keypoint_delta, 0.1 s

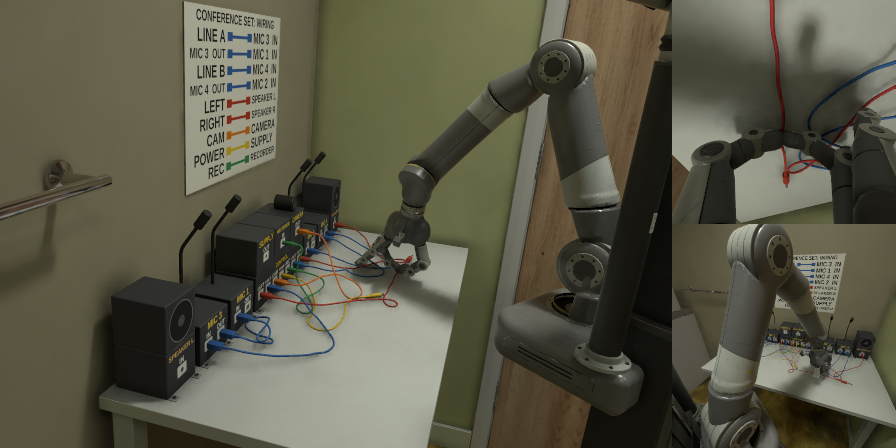R 205 551 1370, -6 97 23, -89 -16 43, 0, tips 0 -12 158, 30 102 174, 0 7 161, -30 95 177. Camera 574, 2 30 95, 100 -7 0

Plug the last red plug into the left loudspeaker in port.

R500500500500500499500500499t500507495i500505497m500487492r500499500
